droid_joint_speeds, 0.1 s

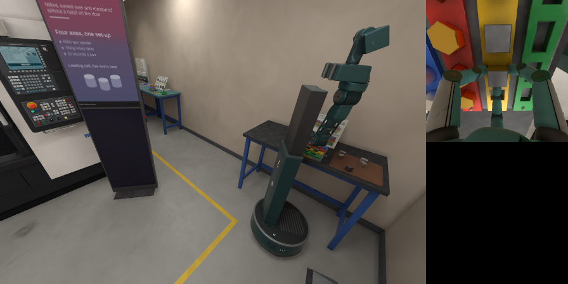R joints -104 4 102 -39 -94 -113, 71 342 49, 2 -2 -100, -88 -48 -1, 38, tips 0 -29 152, 26 15 152, -20 12 151. Torso joints 824. Base. Camera -509 -1096 775, -17 85 -50, 97 22 4

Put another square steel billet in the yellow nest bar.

[0.00, 0.00, 0.00, 0.00, 0.00, 0.00, 0.62, 0.000, 0.000, 0.000, 0.000, 0.000, 0.000, -0.014, 0.008, 0.002, 0.000, 0.000, 0.000, 0.00]
